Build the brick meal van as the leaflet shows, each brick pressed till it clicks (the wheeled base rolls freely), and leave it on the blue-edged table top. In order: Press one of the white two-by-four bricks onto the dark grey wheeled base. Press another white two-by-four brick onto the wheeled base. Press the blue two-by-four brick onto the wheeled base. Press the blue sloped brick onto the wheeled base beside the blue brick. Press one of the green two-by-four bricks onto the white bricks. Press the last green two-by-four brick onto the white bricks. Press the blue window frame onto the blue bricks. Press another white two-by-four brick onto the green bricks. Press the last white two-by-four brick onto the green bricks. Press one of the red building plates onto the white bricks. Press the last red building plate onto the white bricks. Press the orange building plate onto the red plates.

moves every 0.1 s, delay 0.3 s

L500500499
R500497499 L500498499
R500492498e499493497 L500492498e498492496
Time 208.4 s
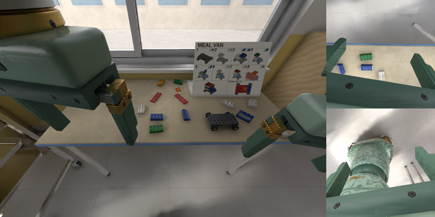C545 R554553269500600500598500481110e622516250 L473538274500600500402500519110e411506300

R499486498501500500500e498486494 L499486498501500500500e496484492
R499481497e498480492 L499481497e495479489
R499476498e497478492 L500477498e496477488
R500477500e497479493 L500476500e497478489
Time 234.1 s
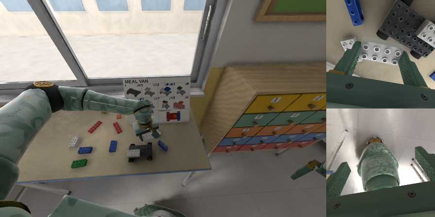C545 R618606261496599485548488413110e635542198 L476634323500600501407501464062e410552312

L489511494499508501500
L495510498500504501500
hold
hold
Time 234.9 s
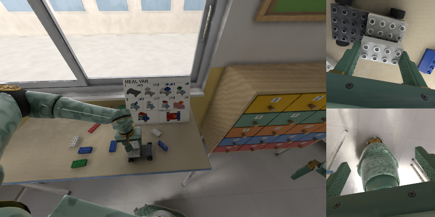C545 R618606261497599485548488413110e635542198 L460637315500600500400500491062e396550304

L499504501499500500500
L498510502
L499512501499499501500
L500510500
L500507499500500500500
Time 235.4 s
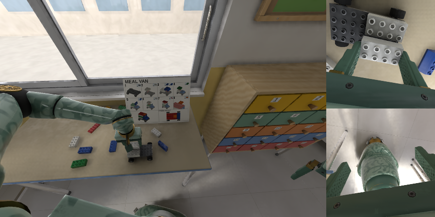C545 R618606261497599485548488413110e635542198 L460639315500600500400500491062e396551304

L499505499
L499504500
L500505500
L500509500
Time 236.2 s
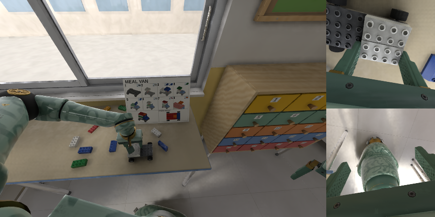C545 R618606261497599485548488413110e634542199 L460645316500600499400500490062e397554305

hold
L497510500
L497505500
L497501500500500500510
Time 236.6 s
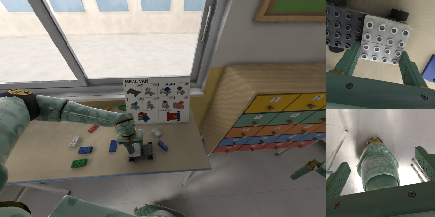C545 R618607261496599485548488413110e634542199 L460645316500600499400500490062e398554306

L499500500500500500509
hold
L500499499
hold
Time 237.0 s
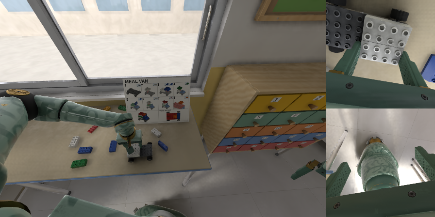C545 R618606261497599484548488413110e635542198 L459644315500600499400500490073e397554305

hold
hold
L500490500
L498481500
L485480500
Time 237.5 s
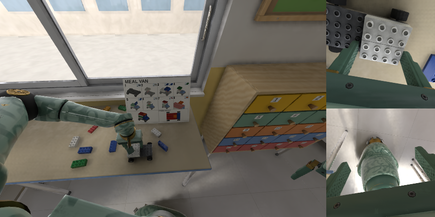C545 R618606261497599485548488413110e635542198 L459644315500600499400500490071e397554305

L471484500
L459491500
L451497501500500500503
L448499501
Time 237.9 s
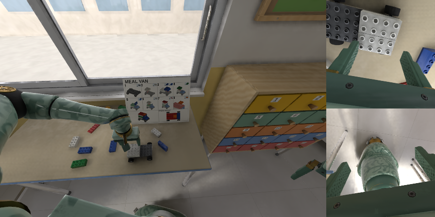C545 R618606261496599485548488413110e634542198 L455637316500600499400500490071e394550303

L447500500
L448500500501501501500
L448500501
L448500501
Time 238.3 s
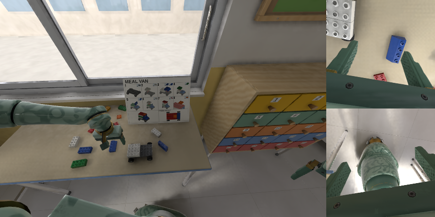C545 R618606261496599485548488413110e635542198 L434636316501600499400501490074e379546289

L449499501500500500503
L449499501
L449502501
L458510500
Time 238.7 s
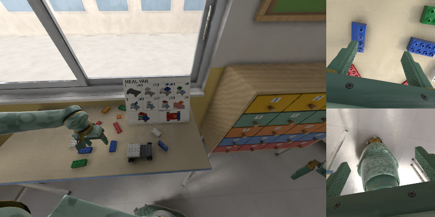C545 R618606261496599485548488413110e635542198 L412636316500600500400500491074e369544273

L470518500
L483521500501500501500
L494518501
L499510500
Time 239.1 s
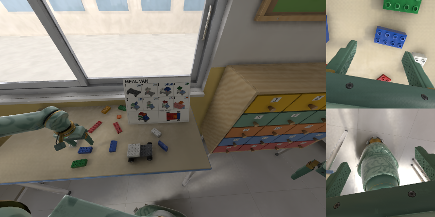C545 R618606261497599485548488413110e635542198 L392639316501600500400501491077e365544262

hold
hold
hold
hold
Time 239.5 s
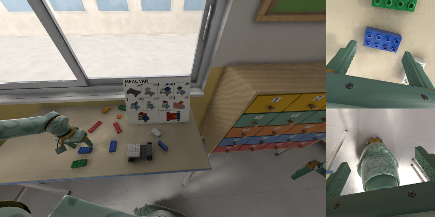C545 R618606261497599485548488413110e635542198 L389645316500600500400500492077e366545265

L500507496500501500500
L500515492
L500518494500501500500
L500516498
L501510499
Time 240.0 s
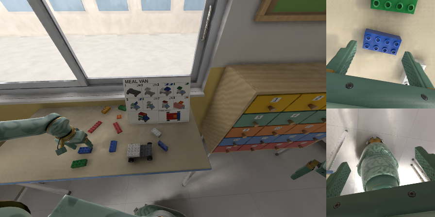C545 R618606261497599485548488413110e635542198 L389647315500600500400500492077e366545265

hold
hold
L500499500500500500478
hold
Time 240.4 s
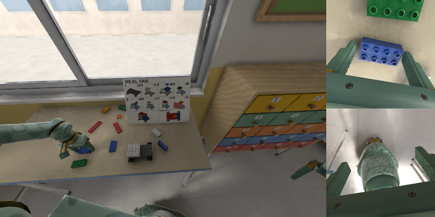C545 R618606261497599485548488413110e635542198 L389653314500600500400500493077e367546268

hold
L500500500
hold
L500500500500500500492
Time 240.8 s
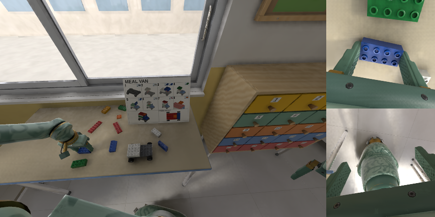C545 R618606261497599485548488413110e635542198 L389653314500600500400500493063e367546268

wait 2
L500490499500500500490
L501479499500498500500
L506469499500490500500
L515464499499482500500
L530471499499477500500
L544483499499475500500
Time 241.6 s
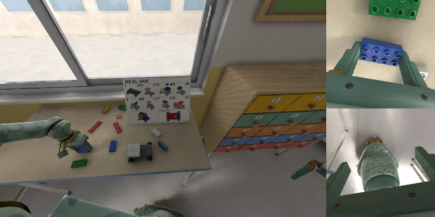C545 R618606261497599485548488413110e635542198 L389648314500600500400500492062e366545265

L552492499500474499500
L554496498500473499500
L554498497500473499500
L553498498500474499500e519505537
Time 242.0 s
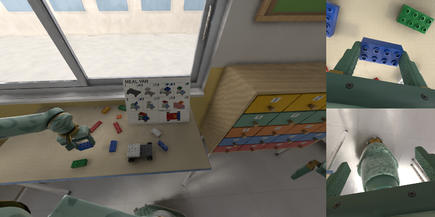C545 R618606261497599485548488413110e635542198 L402636314499600500408499461062e366544264

L553498498500474499500
L554497498500474499500
L554498498499474499500
L554498498499473499500
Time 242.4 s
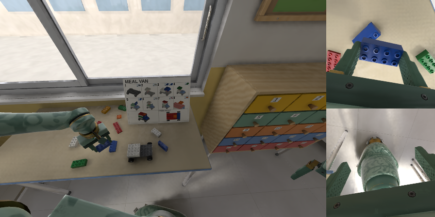C545 R618606261497599484548488413110e635542198 L425635313500600500431500428062e372546278

L553498498500473500500
L553498498500474500500
L548498498500476499500
L542500498500479499500
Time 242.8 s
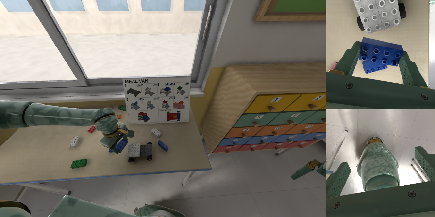C545 R618606261497599485548488413110e635542198 L448634313500600500464499407062e385551295

L526506499500484499500
L512511499501490500500
L504508500501495500500
L501503500
